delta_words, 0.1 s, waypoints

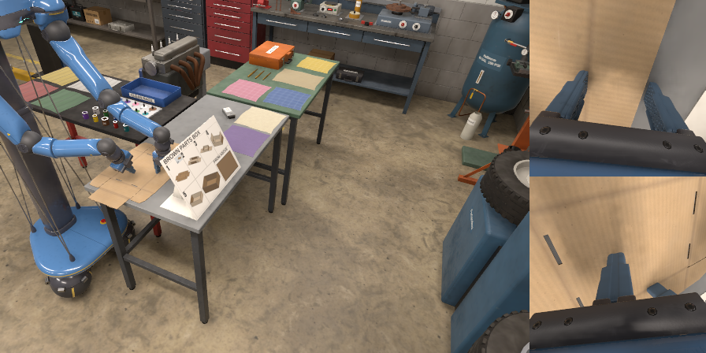R -580 1059 1324, 18 88 43, 35 -47 81, 0. L -424 1079 1337, -5 100 2, 92 5 -39, 75. Base. Camera 1093, 4 62 78, 100 -6 0

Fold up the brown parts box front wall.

R right 1 down 1 open 1 L left 5 down 1 away 2 tipaway 0 open 1 B500500500
